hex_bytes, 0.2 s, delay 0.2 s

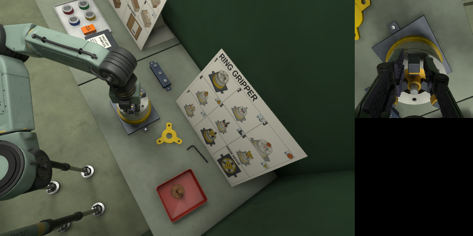R -97 631 267, 0 100 0, -100 0 -2, 29. Base. Camera 760, 10 93 35, 99 -11 0

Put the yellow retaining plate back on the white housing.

800800786800800800C0E800800800
